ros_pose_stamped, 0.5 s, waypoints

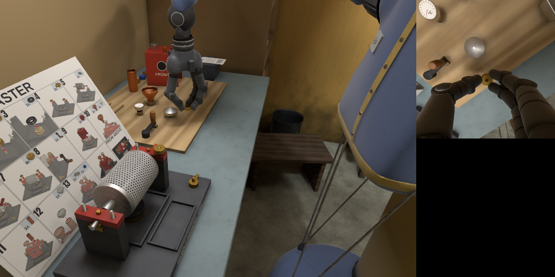R 624 -139 881, -3 -3 -100, -74 -68 4, 12, tips 0 -19 176, 15 15 178, -15 16 178. Camera 420 673 1293, 13 -83 -55, -98 -18 3
pose: {position: {x: 0.6242, y: -0.1388, z: 0.8815}, orientation: {x: 0.915, y: -0.402, z: -0.008, w: 0.019}}
gripper: {position: 0.0121}
thumb: {thumb_x: 0.0000, thumb_y: -0.0187, thumb_z: 0.1762}
index: {index_x: 0.0152, index_y: 0.0155, index_z: 0.1778}
middle: {middle_x: -0.0152, middle_y: 0.0163, middle_z: 0.1778}

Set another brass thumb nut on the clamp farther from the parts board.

pose: {position: {x: 0.6223, y: -0.0093, z: 0.9318}, orientation: {x: 0.993, y: -0.115, z: -0.001, w: 0.023}}
gripper: {position: 0.0000}
thumb: {thumb_x: 0.0000, thumb_y: -0.0119, thumb_z: 0.1740}
index: {index_x: 0.0152, index_y: 0.0110, index_z: 0.1767}
middle: {middle_x: -0.0152, middle_y: 0.0103, middle_z: 0.1758}
